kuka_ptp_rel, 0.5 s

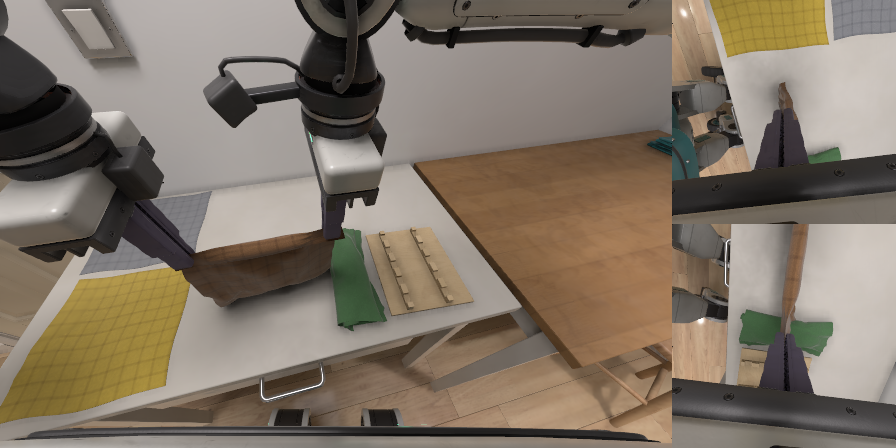R joints 118 16 -91 105 -68 86 -14, 368 8 1010, 10 5 -99, 97 23 11, 3. L joints 119 57 -88 132 114 -98 0, 318 211 1006, 10 2 -99, 97 22 11, 3. Torso joints 294. Base. Head 0 48. Camera 149 0 1261, 67 0 -74, 0 -100 0

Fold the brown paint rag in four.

R: PTP_REL {A1 4.19, A2 -5.19, A3 2.81, A4 -0.47, A5 3.25, A6 1.12, A7 5.40}
R: GRIP(0.4)
L: PTP_REL {A1 4.70, A2 6.26, A3 4.34, A4 3.11, A5 6.53, A6 -5.11, A7 -0.72}
L: GRIP(0.1)
